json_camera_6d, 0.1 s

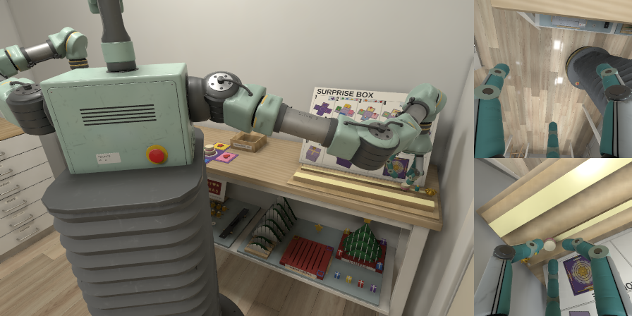R 522 55 881, 3 89 45, -3 -45 89, 36, tips 0 -26 147, 22 13 146, -22 13 146. L -550 -184 1073, 4 90 44, 99 -8 6, 142, tips 0 82 147, 71 -41 147, -71 -41 147. Base. Camera 1342, -4 -90 -44
{"right": {"position": [0.522, 0.055, 0.881], "rotation": [-0.999, 0.041, -0.011, -0.029, -0.446, 0.894], "gripper": 0.036, "thumb": [0.000, -0.026, 0.147], "index": [0.022, 0.013, 0.146], "middle": [-0.022, 0.013, 0.146]}, "left": {"position": [-0.550, -0.184, 1.073], "rotation": [-0.094, -0.436, 0.895, 0.995, -0.081, 0.065], "gripper": 0.142, "thumb": [0.000, 0.082, 0.147], "index": [0.071, -0.041, 0.147], "middle": [-0.071, -0.041, 0.147]}, "base": [0.000, 0.000, 0.000]}

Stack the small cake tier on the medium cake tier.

{"right": {"position": [0.531, 0.059, 0.880], "rotation": [-0.999, 0.051, -0.005, -0.027, -0.443, 0.896], "gripper": 0.036, "thumb": [0.000, -0.026, 0.146], "index": [0.023, 0.013, 0.147], "middle": [-0.022, 0.013, 0.146]}, "left": {"position": [-0.551, -0.183, 1.073], "rotation": [-0.094, -0.436, 0.895, 0.995, -0.082, 0.064], "gripper": 0.142, "thumb": [0.000, 0.082, 0.147], "index": [0.071, -0.041, 0.147], "middle": [-0.071, -0.041, 0.147]}, "base": [0.000, 0.000, 0.000]}
